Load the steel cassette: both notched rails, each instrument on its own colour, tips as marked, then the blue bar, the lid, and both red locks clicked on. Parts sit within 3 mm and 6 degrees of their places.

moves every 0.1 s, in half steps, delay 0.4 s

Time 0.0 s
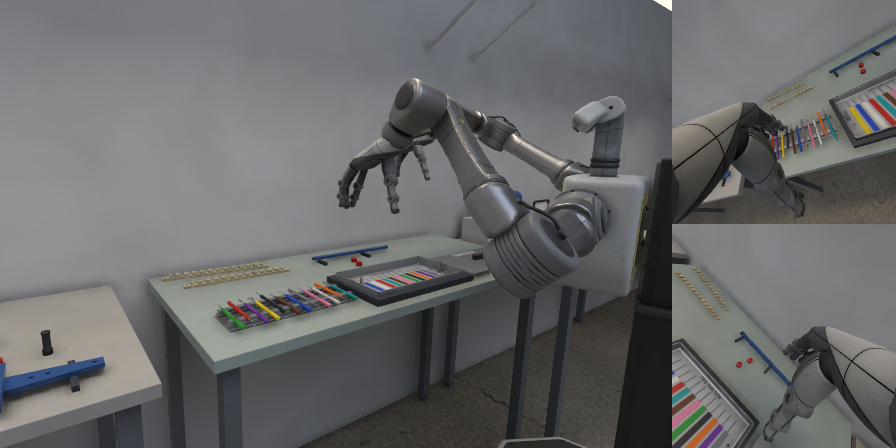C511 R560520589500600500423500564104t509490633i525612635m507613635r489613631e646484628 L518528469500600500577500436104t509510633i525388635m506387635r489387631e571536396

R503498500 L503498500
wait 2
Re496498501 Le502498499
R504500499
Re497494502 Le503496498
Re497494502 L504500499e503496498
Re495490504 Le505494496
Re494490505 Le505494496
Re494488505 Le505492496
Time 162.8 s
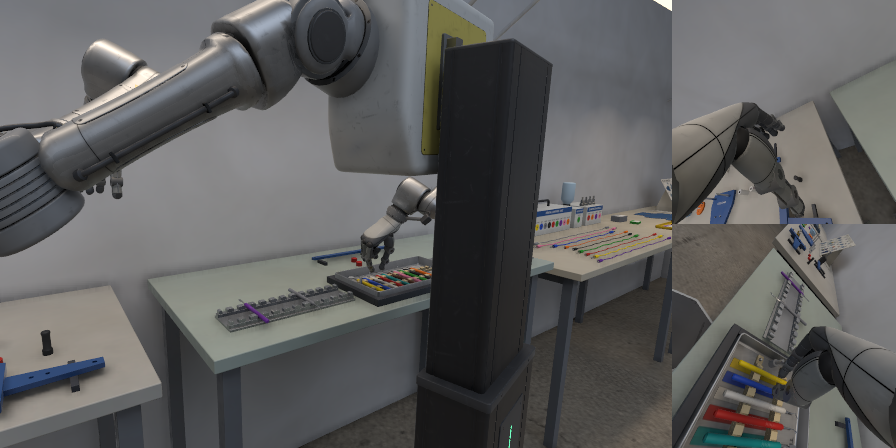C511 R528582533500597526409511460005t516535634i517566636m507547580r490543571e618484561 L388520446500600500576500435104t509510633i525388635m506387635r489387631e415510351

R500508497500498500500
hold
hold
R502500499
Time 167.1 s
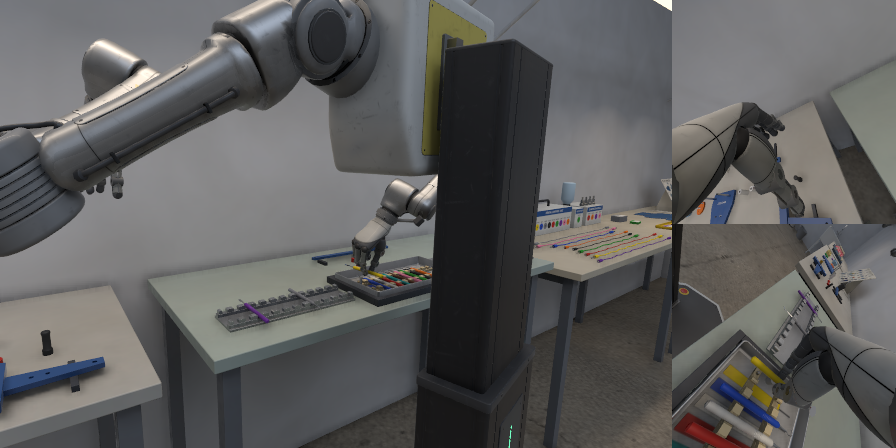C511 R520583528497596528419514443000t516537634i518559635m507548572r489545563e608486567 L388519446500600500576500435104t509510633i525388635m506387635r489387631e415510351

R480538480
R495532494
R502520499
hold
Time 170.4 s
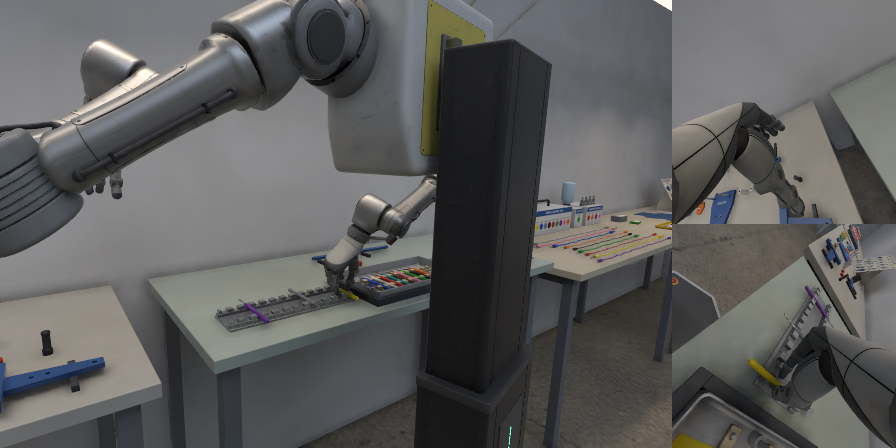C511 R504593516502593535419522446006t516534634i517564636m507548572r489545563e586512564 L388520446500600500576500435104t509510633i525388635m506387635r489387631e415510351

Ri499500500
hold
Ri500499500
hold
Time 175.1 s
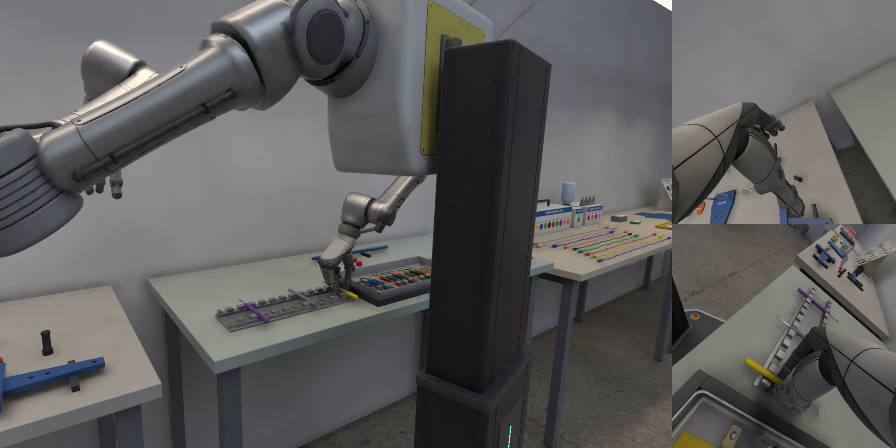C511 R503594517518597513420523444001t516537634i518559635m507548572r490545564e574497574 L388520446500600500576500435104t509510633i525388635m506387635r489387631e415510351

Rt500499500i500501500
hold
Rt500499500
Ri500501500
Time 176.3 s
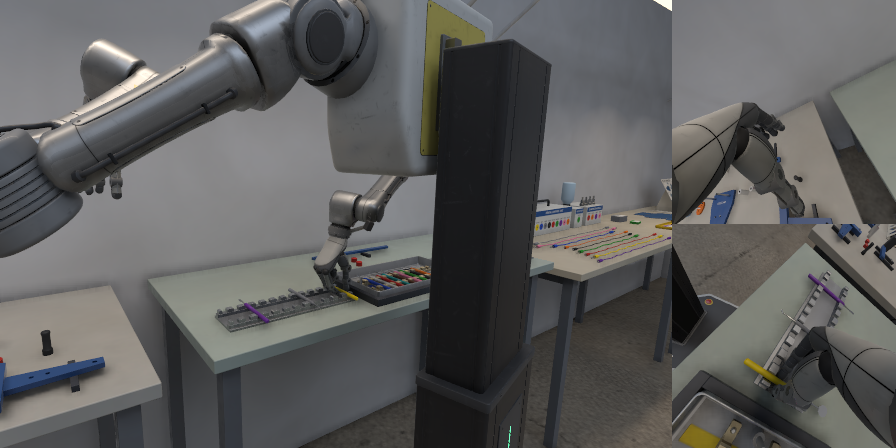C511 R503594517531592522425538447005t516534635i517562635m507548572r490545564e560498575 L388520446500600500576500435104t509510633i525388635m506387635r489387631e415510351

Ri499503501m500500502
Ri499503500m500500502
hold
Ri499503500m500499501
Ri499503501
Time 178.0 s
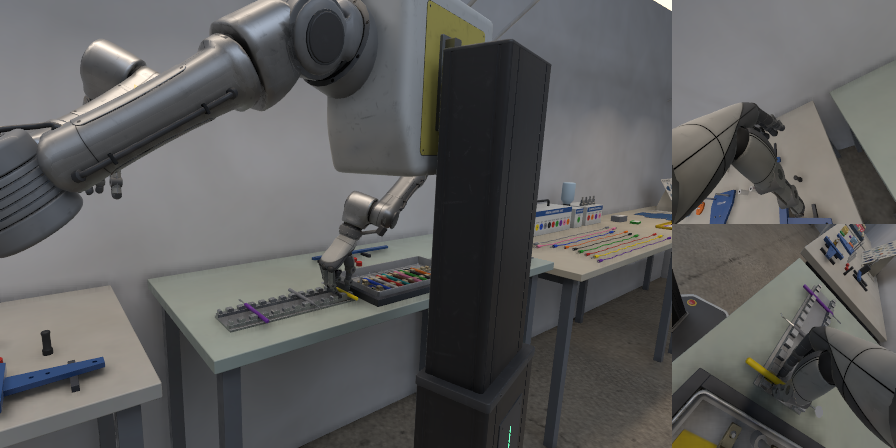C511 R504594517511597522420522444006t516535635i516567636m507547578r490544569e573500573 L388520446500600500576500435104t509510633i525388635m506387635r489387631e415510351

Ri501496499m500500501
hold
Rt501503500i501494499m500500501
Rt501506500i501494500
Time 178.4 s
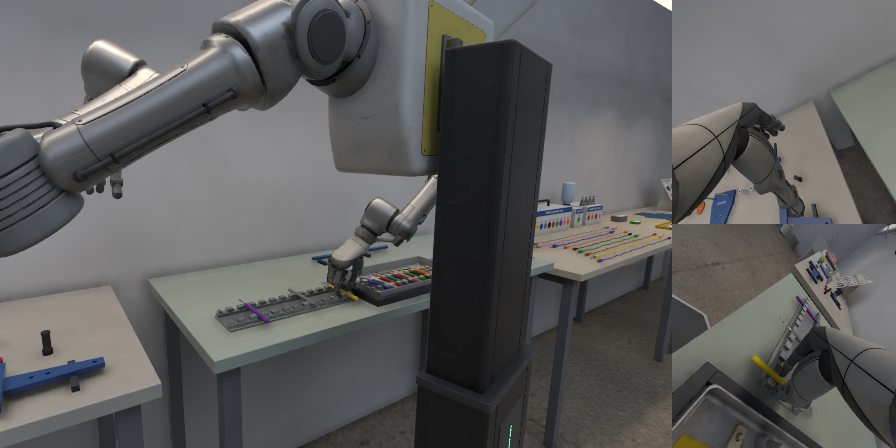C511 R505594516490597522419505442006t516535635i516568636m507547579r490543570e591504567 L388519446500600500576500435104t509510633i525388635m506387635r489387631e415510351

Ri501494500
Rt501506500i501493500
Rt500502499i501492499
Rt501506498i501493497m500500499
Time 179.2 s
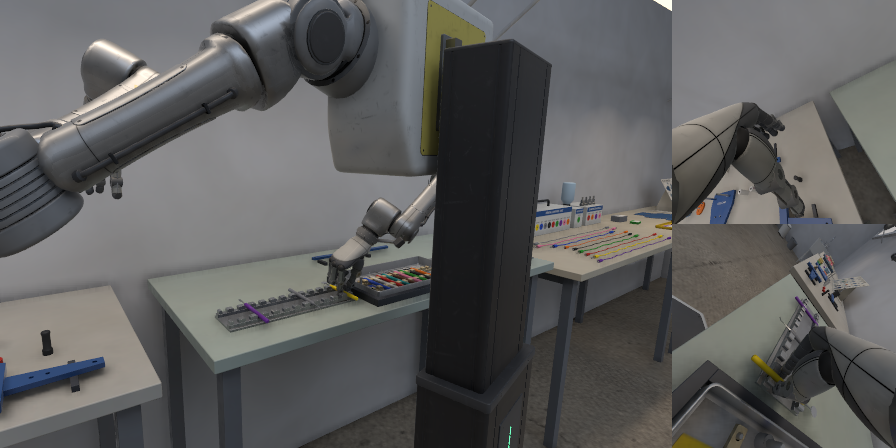C511 R505594516489597522419504442000t516539635i517562637m507547580r490543571e593504566 L388520446500600500576500435104t509510633i525388635m506387635r489387631e415510351

Rm500500497
R502498496
R502486496m500500497r500501498
R503472498
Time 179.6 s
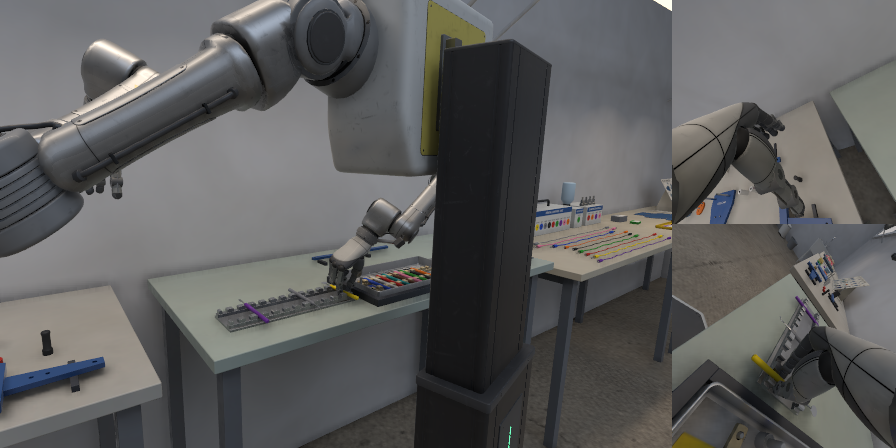C511 R505594517489597522419504442000t517539635i517562636m507547577r490543567e593505566 L388520446500600500576500435104t509510633i525388635m506387635r489387631e415510351

R508450501
R517438509t501506498i501494498
R538450526503500498500
R558472541503502495500m500500501r500500501
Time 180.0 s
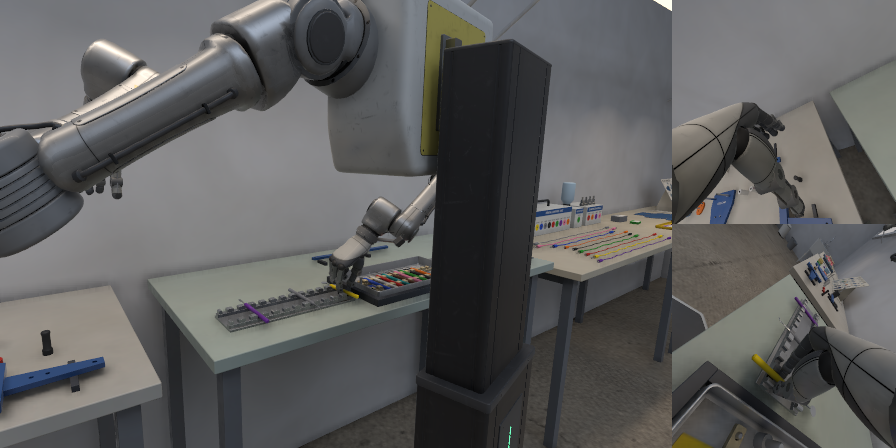C511 R505593516489597522419504442000t517539635i517561636m507547573r490544565e593504566 L388520446500600500576500435104t509510633i525388635m506387635r489387631e415510351

R574492551503502495500
R576502552505500496500
R563522542505500496500
R541538526503500495500
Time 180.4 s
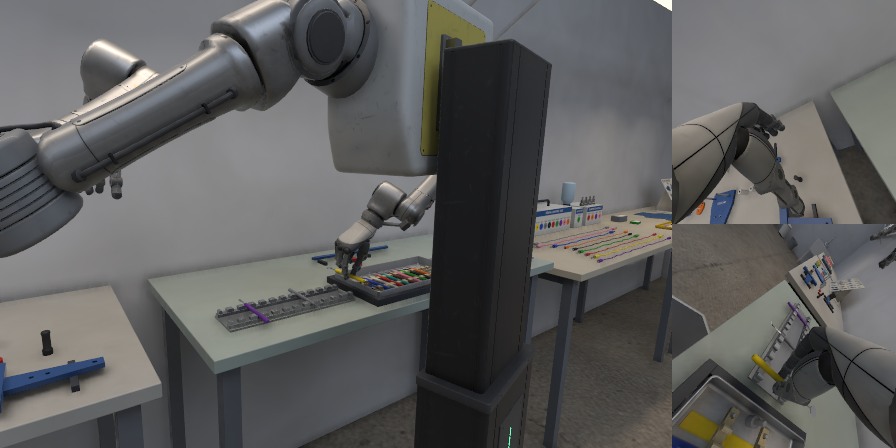C511 R510583520490597524419506442000t517539634i517561636m507547572r490545564e597495569 L388520446500600500576500435104t509510633i525388635m506387635r489387631e415510351

R520540512e499514496
R505532503e495520497
R502518499e496514498
R502508499e500506500
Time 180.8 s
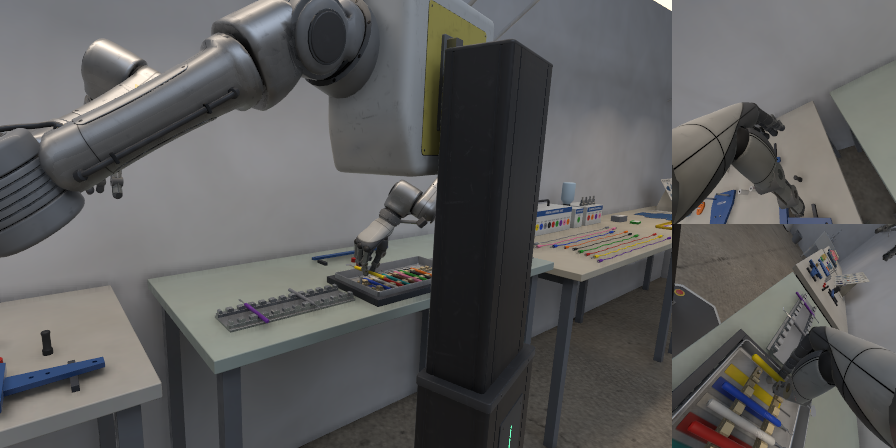C511 R524585530493596526418509443000t517539634i517561636m507547573r490545565e608484567 L388519446500600500576500435104t509510633i525388635m506387635r489387631e415510351

Re498502501
hold
hold
hold
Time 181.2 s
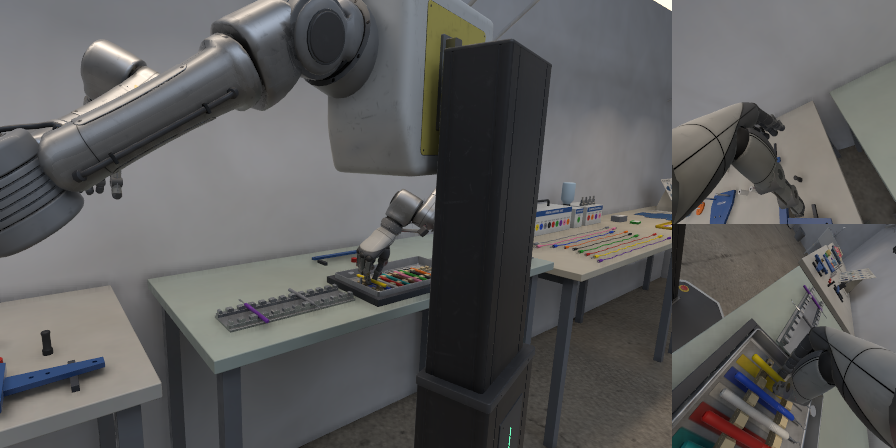C511 R525591531494596527419511443000t517539634i517561636m507547573r490545565e608487566 L388520446500600500576500435104t509510633i525388635m506387635r489387631e415510351

R502504499502500503500
R502510499
R503514498502500503500
R503512500t500504499i500496499
R503508500t500501500i500499500
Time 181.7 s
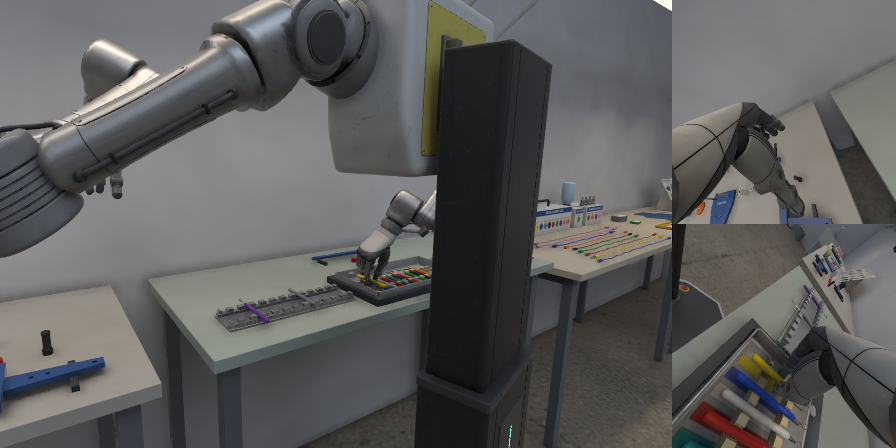C511 R525591531494596527419511443000t517539634i517561636m507547573r490545565e608487566 L388520446500600500576500435104t509510633i525388635m506387635r489387631e415510351

Rt500499500i500501500
R500500497
Rt500499500
Rt500499500i500501500
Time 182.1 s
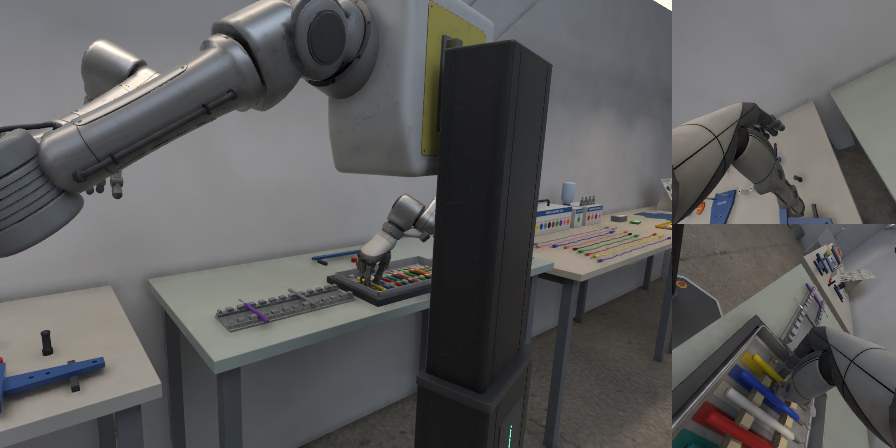C511 R525594531492596528418510443000t517539634i517562636m507547573r490545565e609490565 L388519446500600500576500435104t509510633i525388635m506387635r489387631e415510351

Rt500497500i500503500
hold
Rt499496500
hold
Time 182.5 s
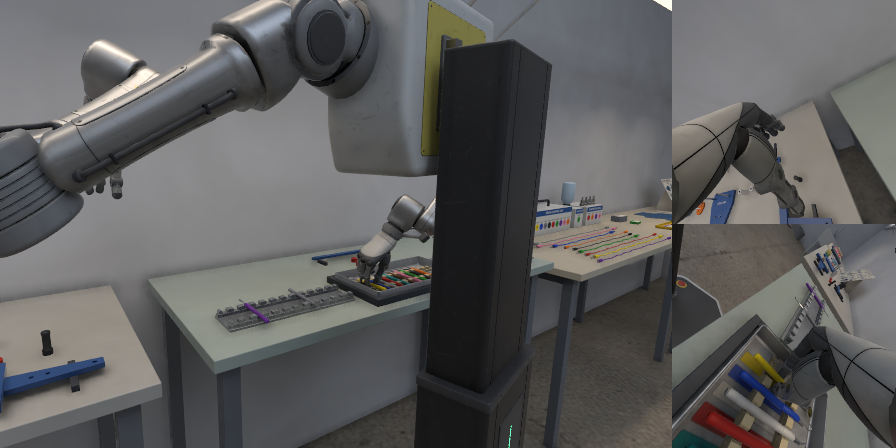C511 R525594531492596528418510443001t516538635i517563636m507547573r490545565e609490564 L388520446500600500576500435104t509510633i525388635m506387635r489387631e415510351

Rt499496500
hold
hold
Rt499496501
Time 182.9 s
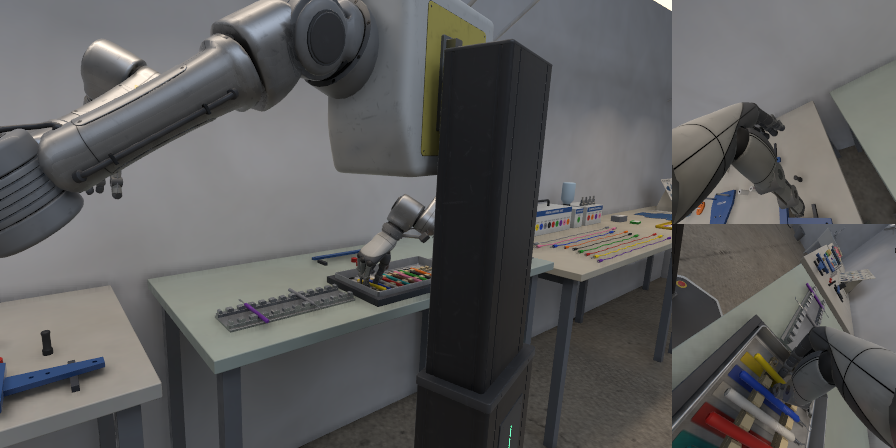C511 R525594531492596528418510443003t516537634i517565636m507547573r490545565e609490564 L388520446500600500576500435104t509510633i525388635m506387635r489387631e415510351

hold
Rt499495501
hold
hold
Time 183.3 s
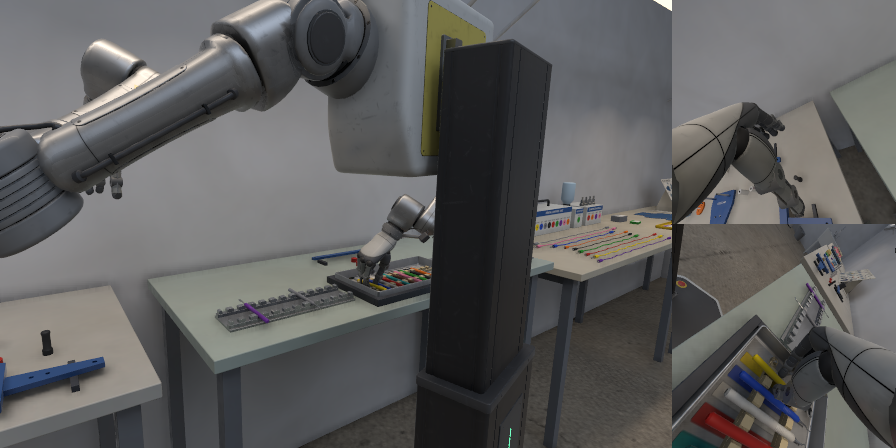C511 R525594531492596528418510443004t516536633i517565636m507547573r490545565e609490564 L388520446500600500576500435104t509510633i525388635m506387635r489387631e415510351

hold
R502500499t499495502
R499498498
R498498497
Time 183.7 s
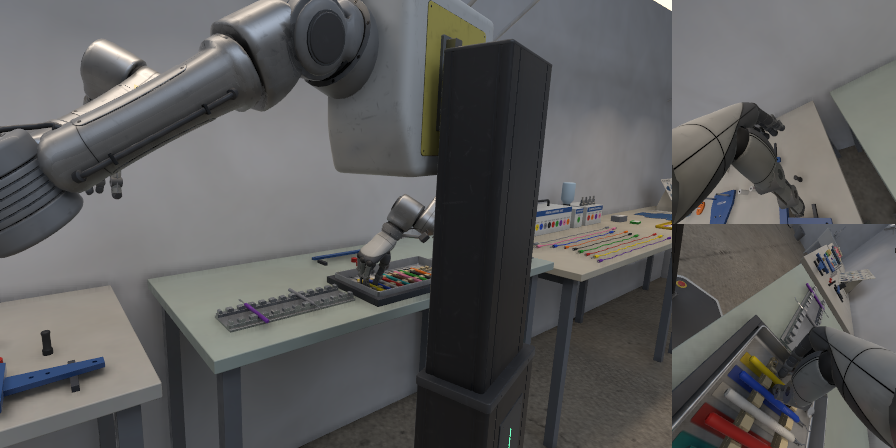C511 R525594531492596528418510443004t516536634i517565636m507547573r490545565e609490564 L388520446500600500576500435104t509510633i525388635m506387635r489387631e415510351

hold
R499498498
R499498498
R500496497t500498500
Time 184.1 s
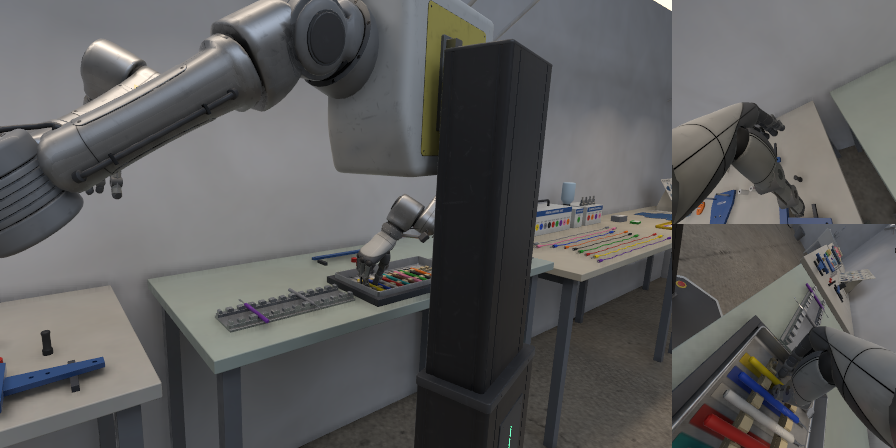C511 R525594531492596528418510443006t516534635i517565636m507547573r490545565e609490565 L388520446500600500576500435104t509510633i525388635m506387635r489387631e415510351

R500494497i499501500
R500494497t500501499
Rt501504499m500500502r500499502
hold
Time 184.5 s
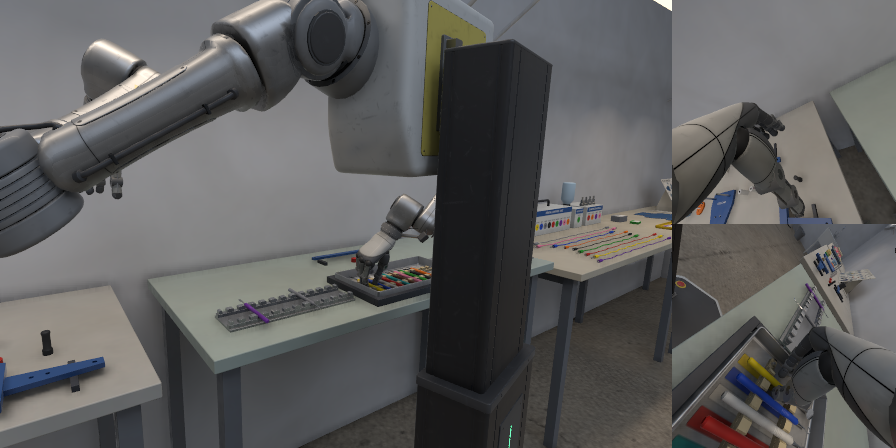C511 R524594531492596528418510443008t515532635i517565636m507547573r490545565e608491565 L388520446500600500576500435104t509510633i525388635m506387635r489387631e415510351

Ri500502500
hold
hold
Ri499502500
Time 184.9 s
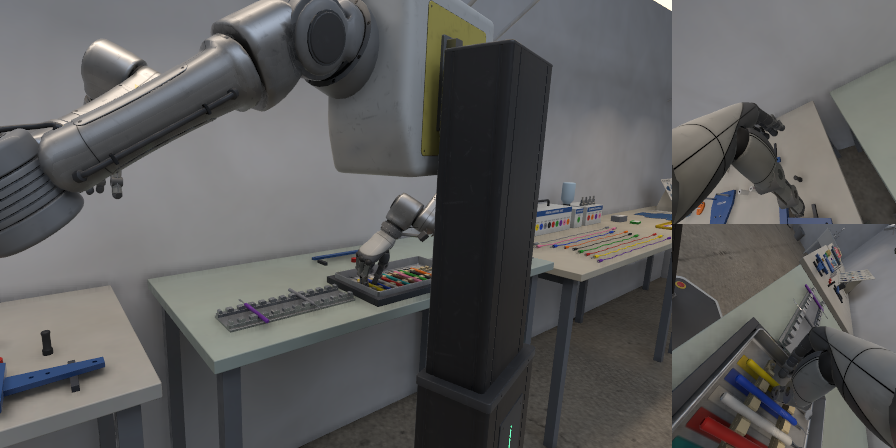C511 R524593530492596528418510443006t516534634i517565636m507547574r490544566e608490565 L388519446500600500576500435104t509510633i525388635m506387635r489387631e415510351

hold
R502500499
R502502499
R502504499i499502501
R503504498
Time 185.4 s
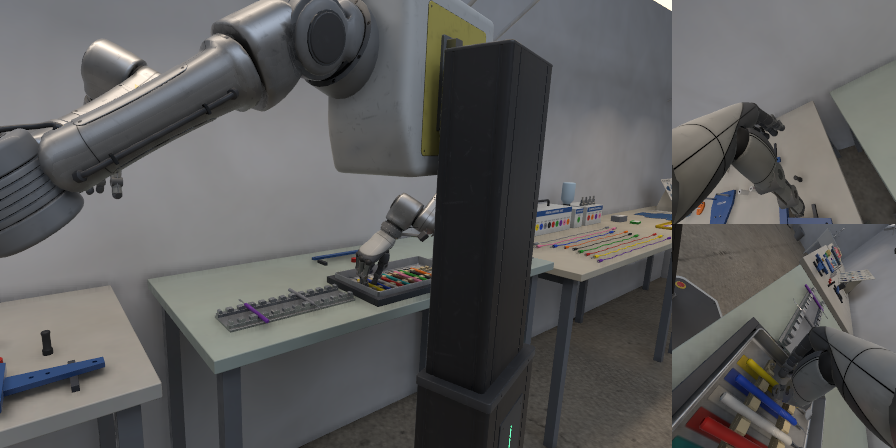C511 R524593530492596528418510443005t516535634i517565635m507548575r490544567e608490565 L388519446500600500576500435104t509510633i525388635m506387635r489387631e415510351

Ri499502501
R500500497
Rt500501500i500500499
hold
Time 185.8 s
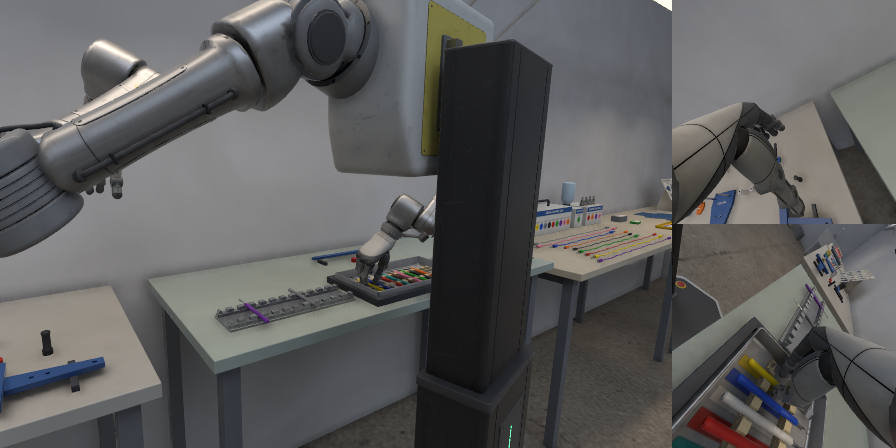C511 R524593530492596528418510443006t516535634i517566636m507548575r490544567e609490565 L388519446500600500576500435104t509510633i525388635m506387635r489387631e415510351

R498498497
Ri500500501
Rt500502500i500500501
R500496497
Rt501503500
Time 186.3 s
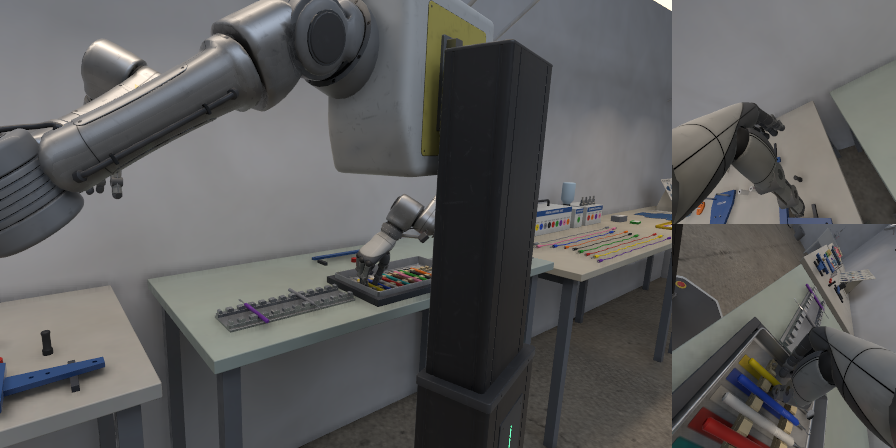C511 R524594530492596528418510443006t516535634i517566635m507548575r490544567e609491565 L388519446500600500576500435104t509510633i525388635m506387635r489387631e415510351

R499498498t501503499
R499498498
R500496497t501503499
R500494497t501504499
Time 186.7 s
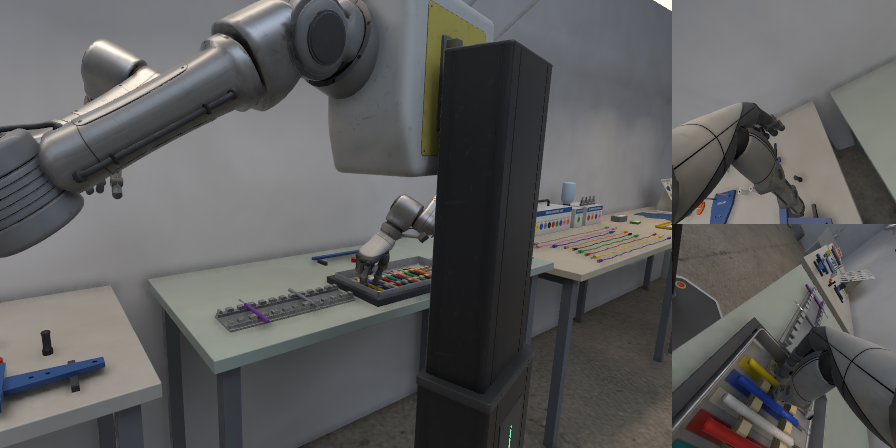C511 R524593530492596528418510443007t516534635i517566636m507547575r490544567e608491565 L388519446500600500576500435104t509510633i525388635m506387635r489387631e415510351

hold
hold
hold
R502482499
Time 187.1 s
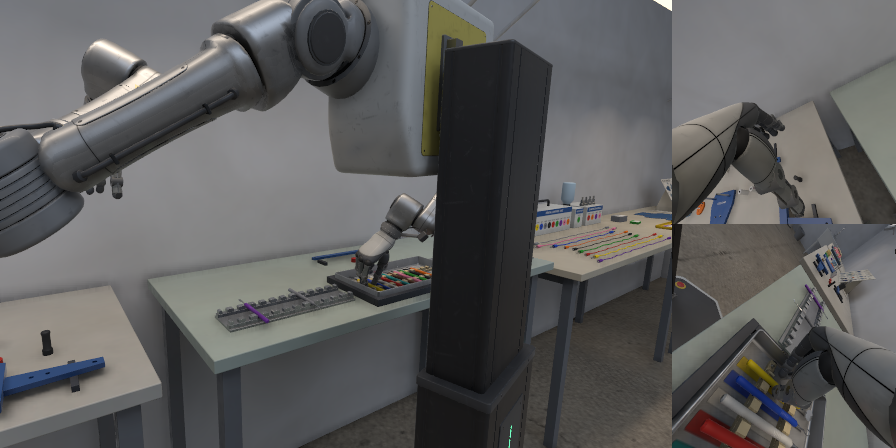C511 R524593530492596528418510443006t516535634i517566636m507547575r490544567e608491565 L388519446500600500576500435104t509510633i525388635m506387635r489387631e415510351

R498464497t500501499i499500499
R483450488t500499500i500500499m500500501r500500501
R463448476497500500500t500498501m500500502r500500503e463482527
R438462457492500499500t500498501m500499503r500500503
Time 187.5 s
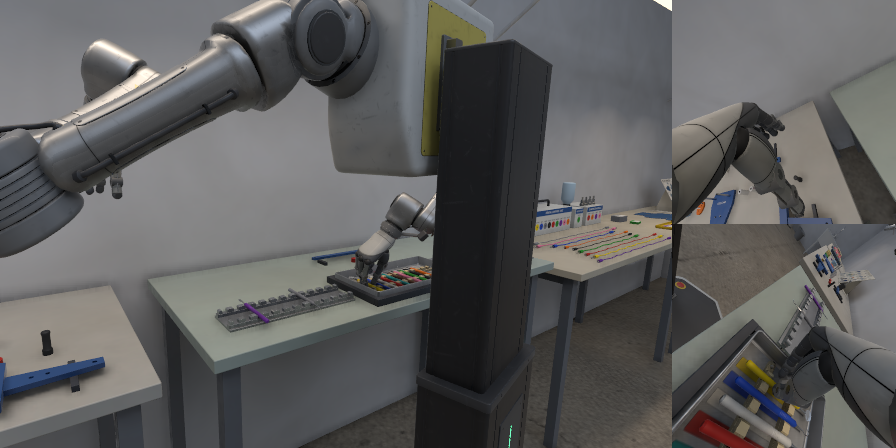C511 R524592530492596528418510443003t516537634i517566636m507547575r490544567e608490565 L388519446500600500576500435104t509510633i525388635m506387635r489387631e415510351

R415484444489500499500m500500502r500500503
R405496438487500500500i500500501m500500502
R404498436487500500500m500500502
R406498436487500500500i500499500
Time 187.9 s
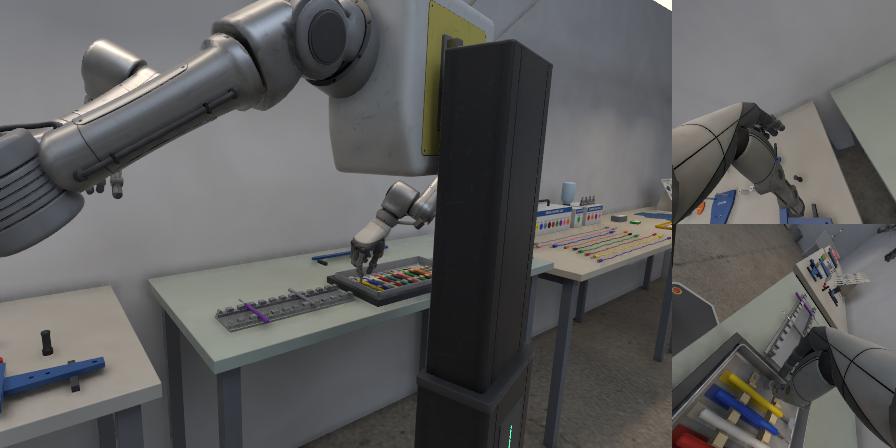C511 R519583526492596527418509443004t516537634i517566635m507547577r490544569e605486568 L388519446500600500576500435104t509510633i525388635m506387635r489387631e415510351

R405496435487500500500
R405496438487500500500e392548496 L503498498
R405498438487500500500e393542490
R405498438488500501500e396538485
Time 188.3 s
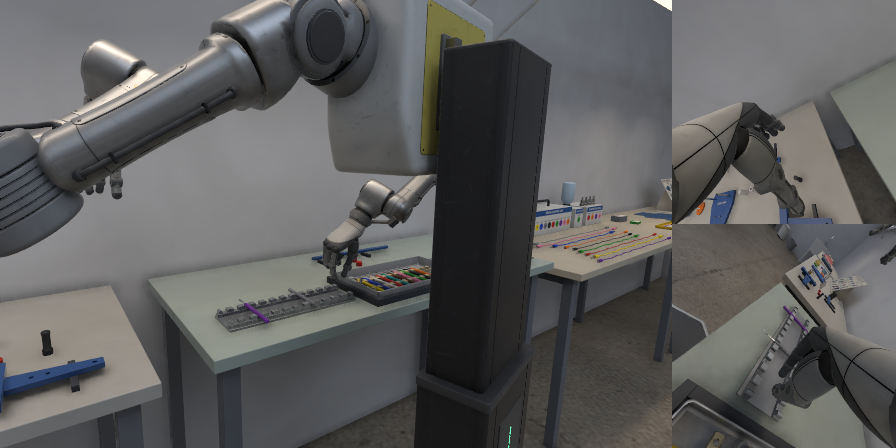C511 R499582513493598518418505442004t516536634i517566636m507547580r490544571e587497571 L388520446500600500576500435104t509510633i525388635m506387635r489387631e415510351

R405496438487500503500e399534478
R406498439487500503500e401530474
R407498441487500500500
R413504441488500501500
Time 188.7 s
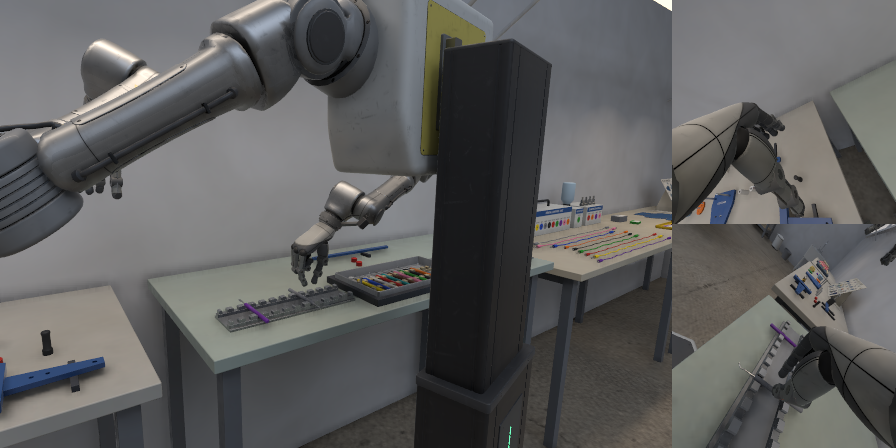C511 R479582500494599509418500442004t516536634i517565635m507547580r490544571e565508570 L388519446500600500576500435104t509510633i525388635m506387635r489387631e415510351

R422510447488500501500
R450522466
R479526486
R498520497
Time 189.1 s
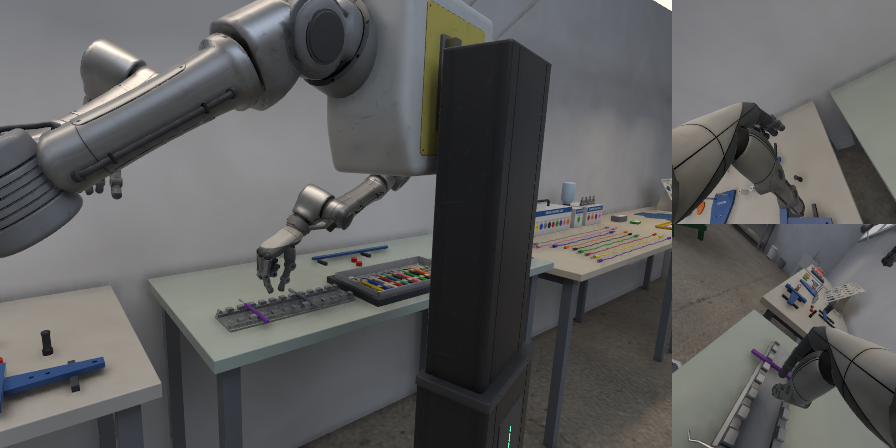C511 R460582486494600500419495442004t516536634i517565635m507547580r490544571e544514565 L388520445500600500576500435104t509510633i525388635m506387635r489387631e415510351

R503510500498500501500
hold
hold
hold
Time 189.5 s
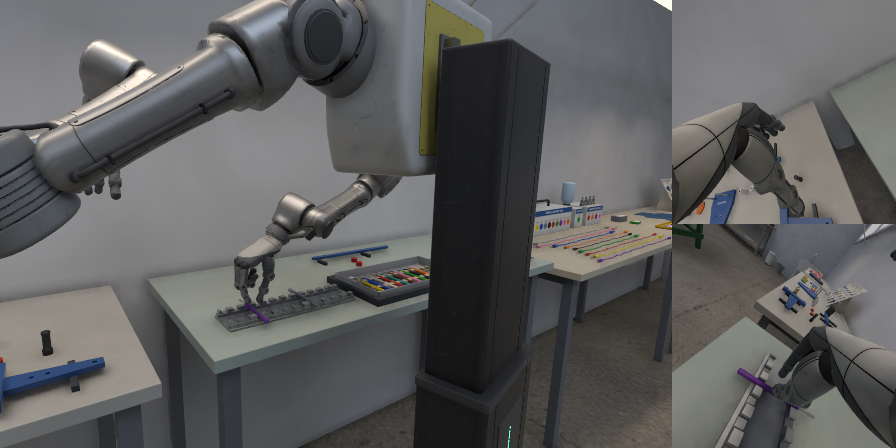C511 R450587480494600496419493442004t516536634i517565635m507547580r490544571e534519558 L387520445500600500576500435104t509510633i525388635m506387635r489387631e415510351

hold
hold
R504498502
R504498502
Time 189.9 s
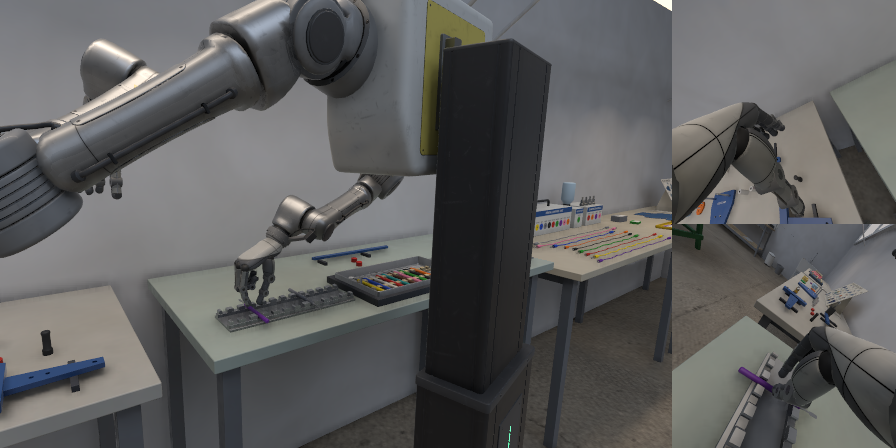C511 R450588480494600495419493442004t516536634i517565635m507547580r490544571e534520557 L388520445500600500576500435104t509510633i525388635m506387635r489387631e415510350

R504498502
hold
hold
R507510502
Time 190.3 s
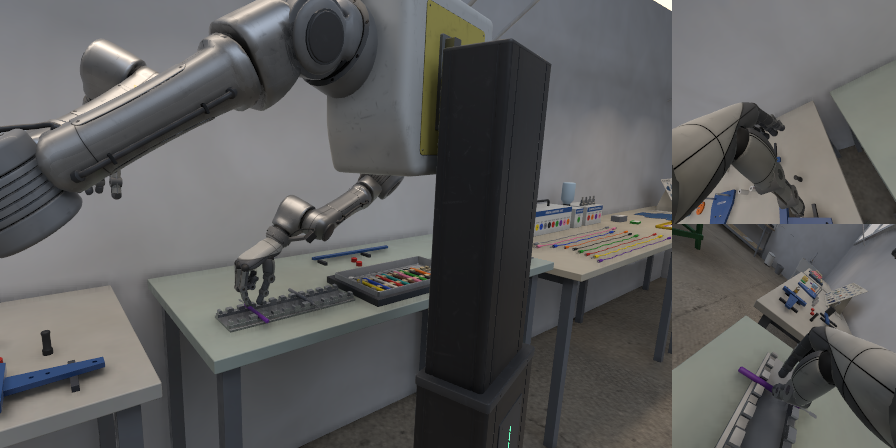C511 R450588480494600496419493442004t516536634i517565635m507547580r490544571e534520558 L388520445500600500576500435104t509510633i525388635m506387635r489387631e415510350

R510522503
R508530504
R506528501
R503518500
hold
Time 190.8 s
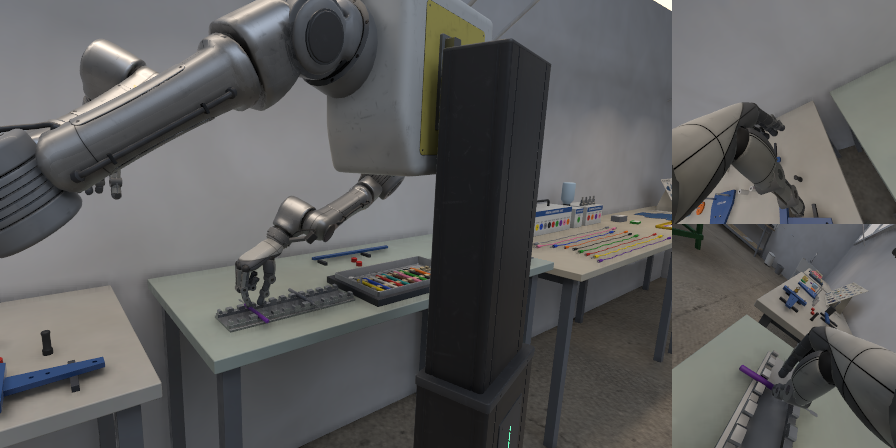C511 R451589480494600495419493442004t516536634i517565635m507547580r490544571e535520558 L388520445500600500576500435104t509510633i525388635m506387635r489387631e415510350

hold
Rt500502500i500499500
Rt501505500i500496500
hold
